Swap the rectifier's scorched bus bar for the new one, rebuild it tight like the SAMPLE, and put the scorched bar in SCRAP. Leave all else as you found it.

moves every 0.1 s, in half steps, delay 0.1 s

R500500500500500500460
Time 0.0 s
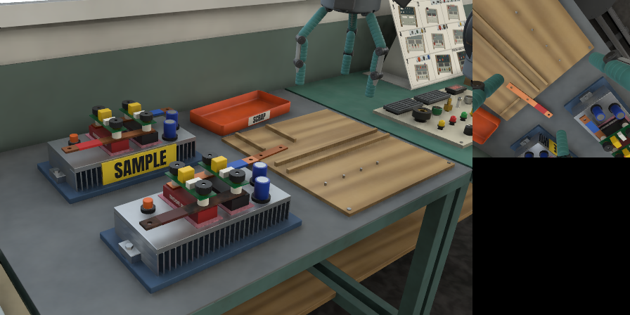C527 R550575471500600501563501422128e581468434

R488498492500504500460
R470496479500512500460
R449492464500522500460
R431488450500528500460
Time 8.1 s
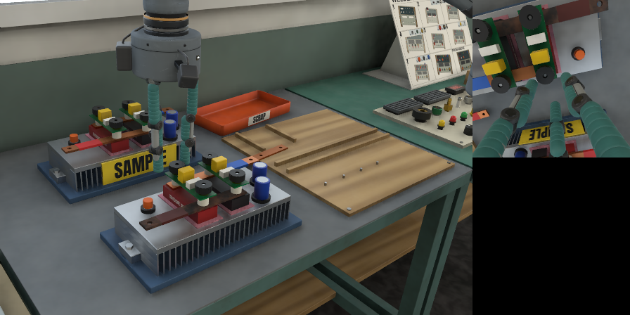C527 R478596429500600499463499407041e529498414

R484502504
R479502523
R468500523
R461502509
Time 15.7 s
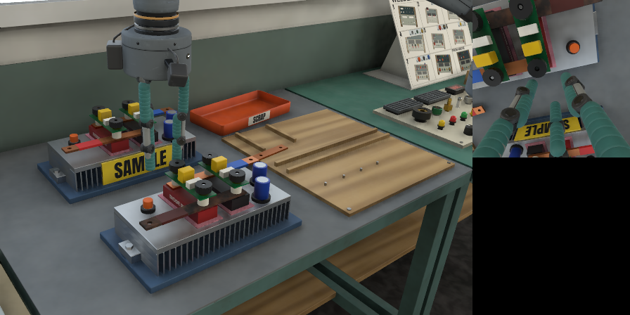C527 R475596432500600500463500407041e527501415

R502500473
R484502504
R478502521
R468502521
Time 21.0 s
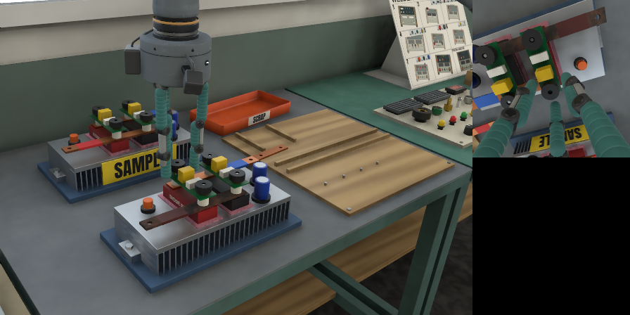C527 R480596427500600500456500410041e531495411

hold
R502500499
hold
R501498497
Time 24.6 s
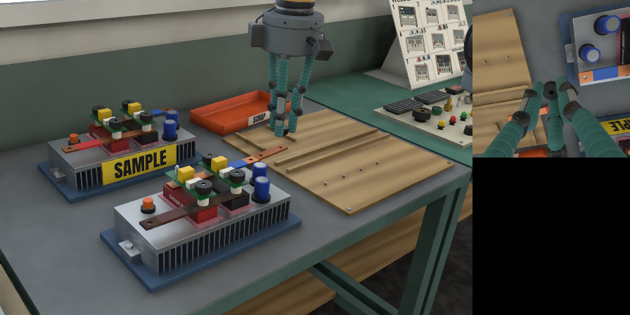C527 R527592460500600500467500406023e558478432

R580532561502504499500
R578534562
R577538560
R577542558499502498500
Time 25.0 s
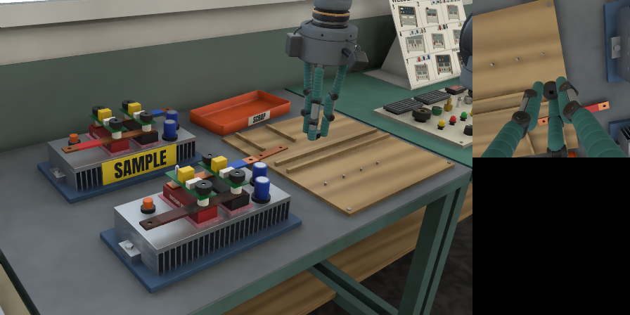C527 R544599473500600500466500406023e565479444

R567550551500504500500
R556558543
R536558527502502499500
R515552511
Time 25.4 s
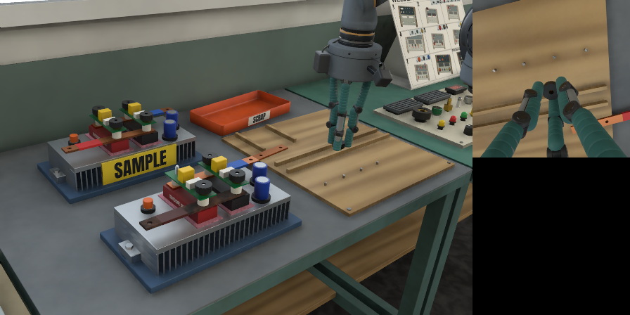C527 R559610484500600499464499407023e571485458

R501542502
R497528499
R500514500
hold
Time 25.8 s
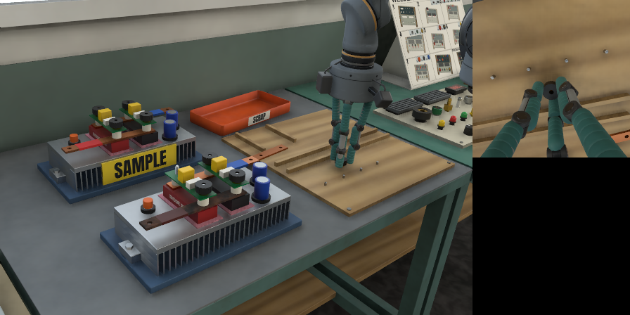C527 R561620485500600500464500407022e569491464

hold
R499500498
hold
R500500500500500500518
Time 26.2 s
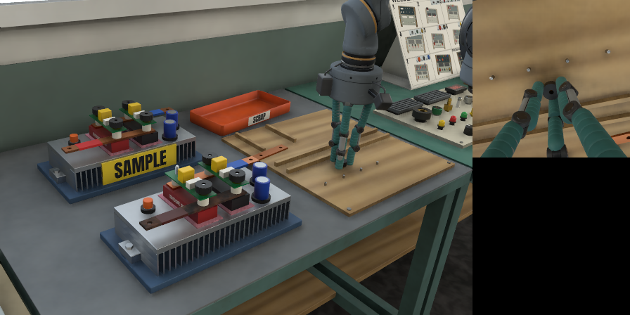C527 R561620485500600500463500407022e569492465

hold
R500500500
hold
hold
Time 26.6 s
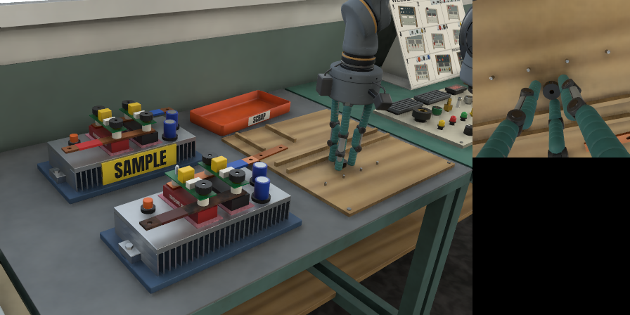C527 R561620485500600500463500407035e569492465

hold
R500488500
R500466500
R491446493
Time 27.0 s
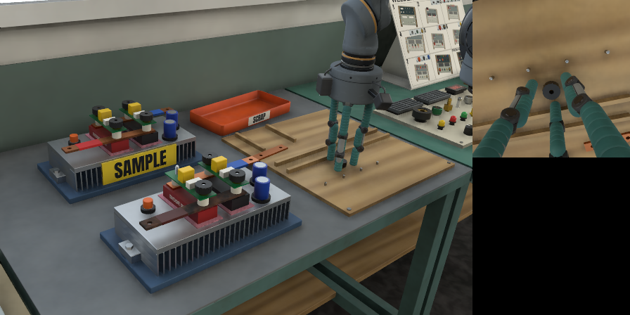C527 R561620485500600500463500407041e569491464

R475436480
R454438466
R437444456
R427450447
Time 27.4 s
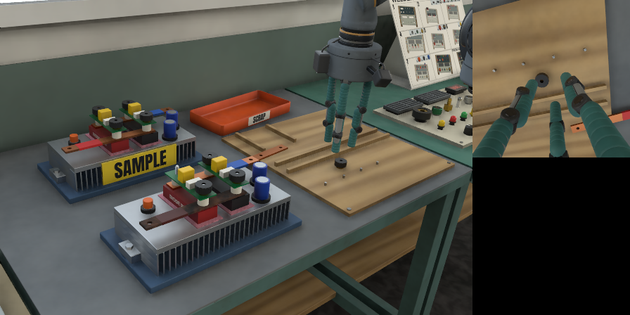C527 R556607482500600500463500407041e569482454

R424456444
R423462442
R422466443
R422468443
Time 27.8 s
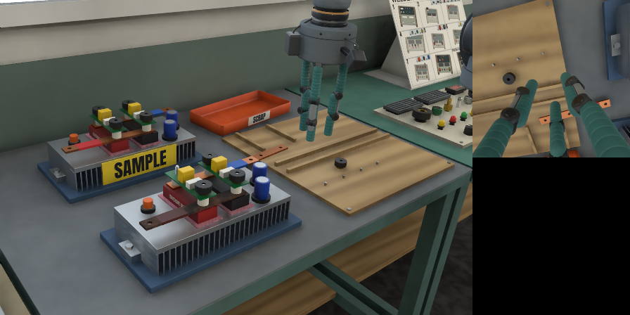C527 R540597470500600500463500407041e563478440

R419470442
R418474440
R421478441
R419482442
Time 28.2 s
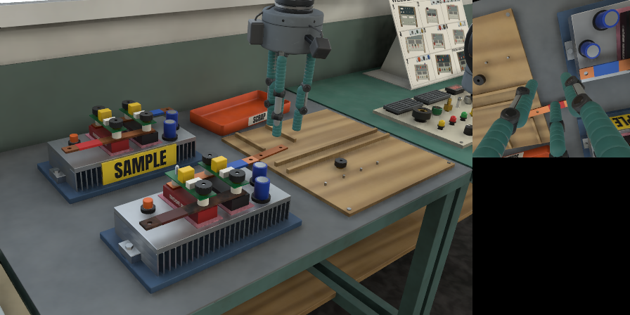C527 R522590458500600500463500407041e556478429

R418484440498498501500
R417490438
R418496440
R428510449
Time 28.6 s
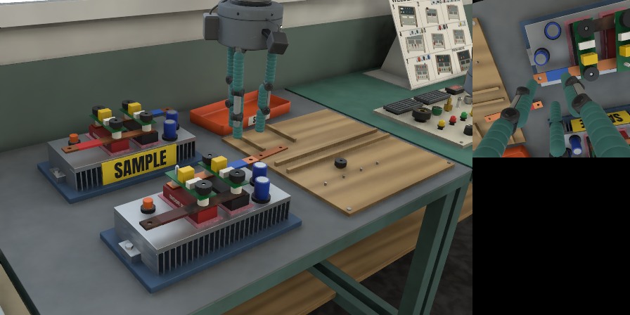C527 R505587445501600500464500407041e548481421

R446526461501500502500
R467538476
R486540491
R497532499
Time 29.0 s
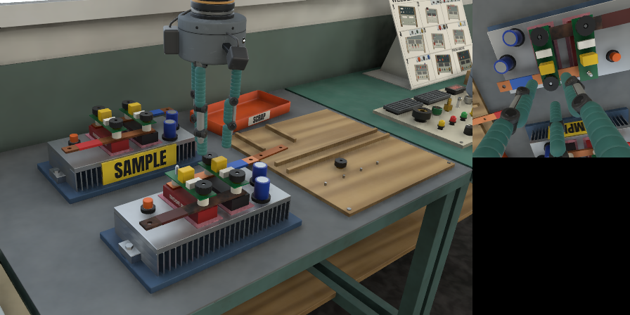C527 R492591436501600500464500407041e539488417

hold
hold
hold
hold
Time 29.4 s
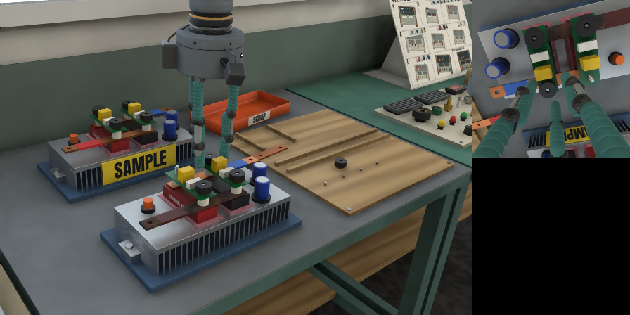C527 R492595436500600500464500407041e537489417

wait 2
R499502503
hold
R499500503
hold
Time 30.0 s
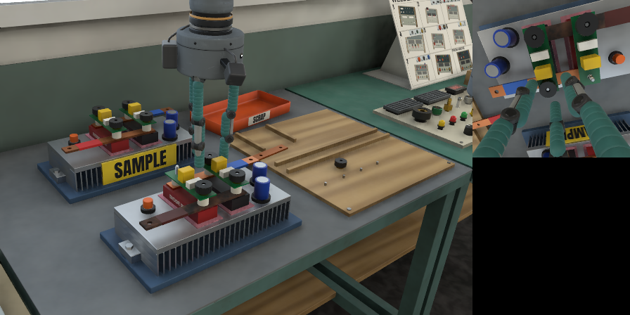C527 R492596436500600500464500407041e537489417

R500500500
hold
R494502496
R488500496
R484500508
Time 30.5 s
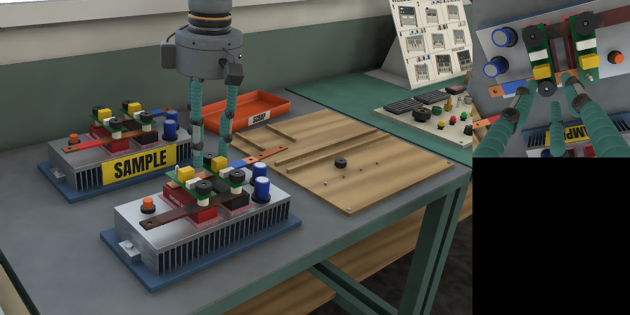C527 R491596436500600500464500407041e537490417

R480500521
R466500524
R457500517
R453500501
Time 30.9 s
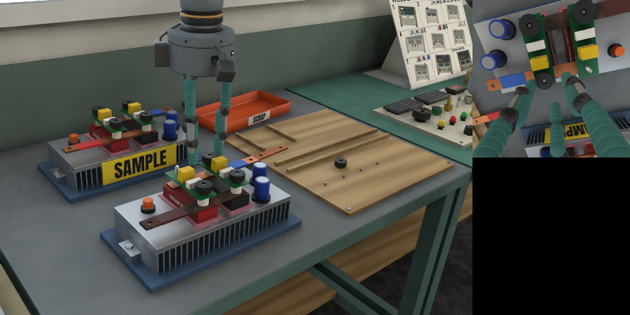C527 R488596440501600500463500407042e535493420

R469500486
R494498507
R516498530
R544500513
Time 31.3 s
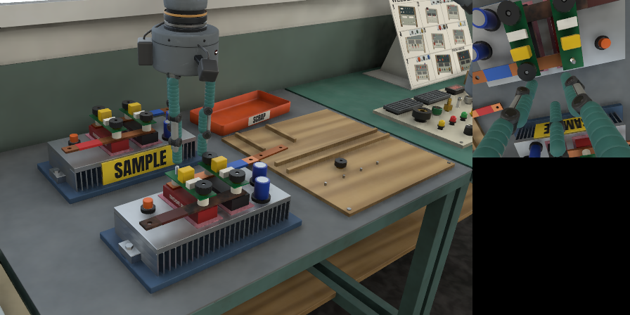C527 R483596440500600500464500407041e532496420

R556500474
R533498459
R500498474
R484502502
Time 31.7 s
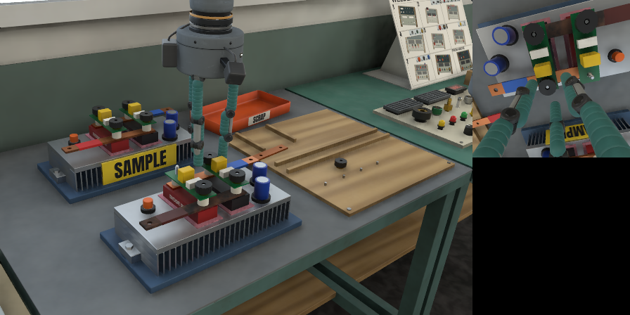C527 R491595436499600500464500407041e537490418

R478502520
R468502521
R463502510
R461502494
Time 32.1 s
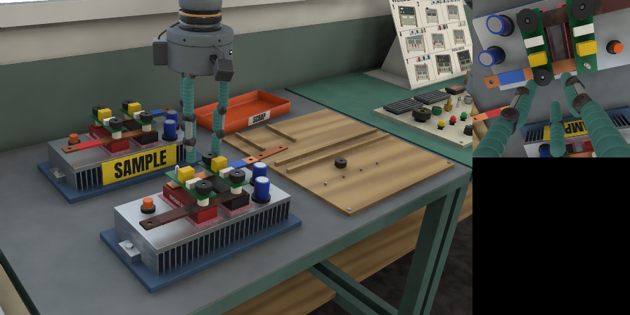C527 R487595440501600500464500407041e535493420

R469502486
R492502507
R515500528
R543498511
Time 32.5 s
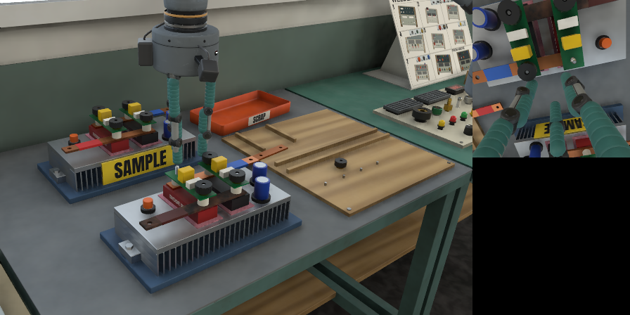C527 R483596440500600500464501407041e532496420

R556498474
R533498459
R500500474
R482502503
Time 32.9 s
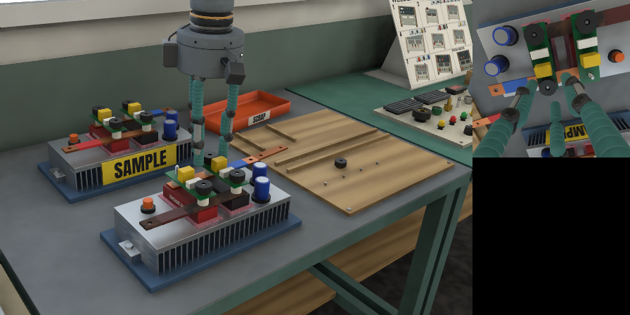C527 R491595436499600500464500407041e537489418

R478502521
R468502521
R461502509
R461502494
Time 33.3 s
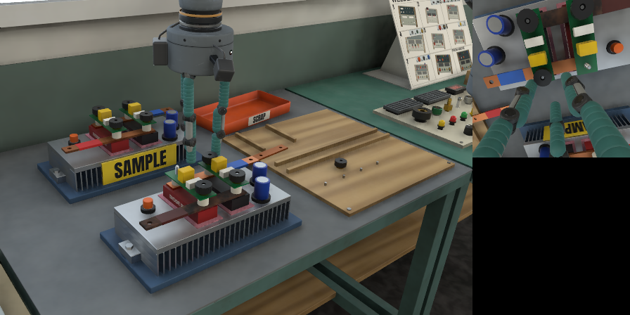C527 R487595440501600500464500407041e535493420

R470502488
R492500507
R515500528
R543500511
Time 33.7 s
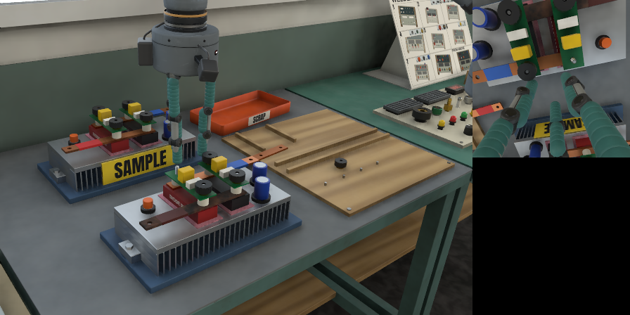C527 R483596440500600500464501407041e532496420

R556498474
R533498459
R500500474
R484502502
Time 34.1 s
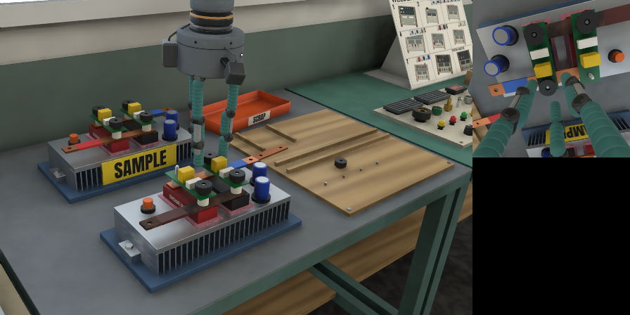C527 R491595436499600500464500407041e537490418

R478502521
R468502521
R461502509
R461502494
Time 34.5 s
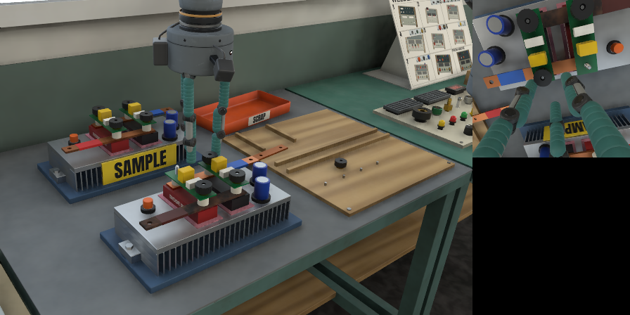C527 R487596440501600500464500407041e535493420

R469502486
R492500507
R516500530
R543498511
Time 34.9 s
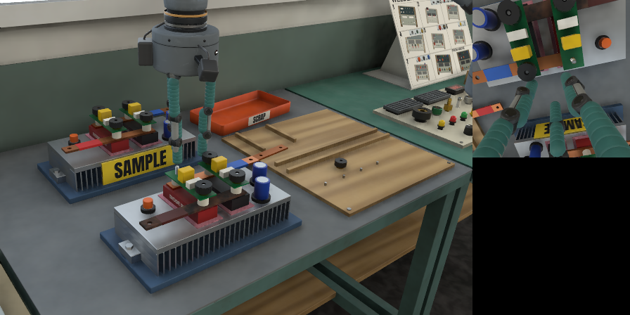C527 R483596440500600500464500407041e532496420

R555498472
R533498457
R500500474
R483502505
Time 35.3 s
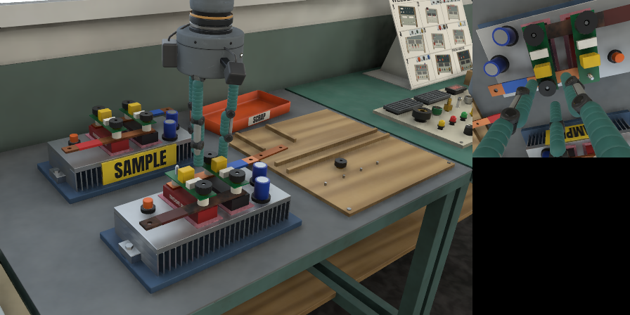C527 R491595436499600500464500407041e537490418

R479502523
R468502521
R462502508
R463502493
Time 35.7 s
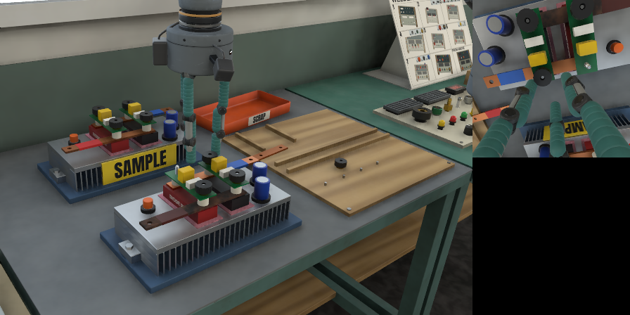C527 R487595440501600500464501407041e535493420

R470502488
R490500508
R515500528
R543500511
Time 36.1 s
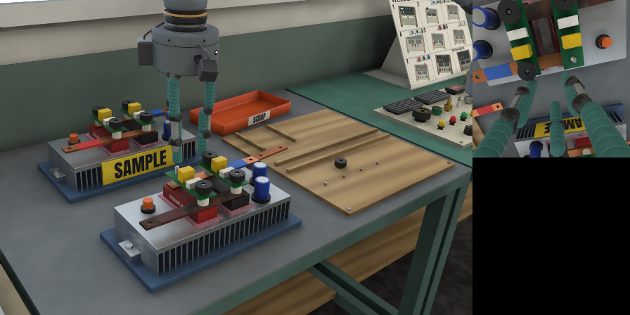C527 R483596441500600501464501407041e532496420

R556498474
R540498465
hold
R501502502
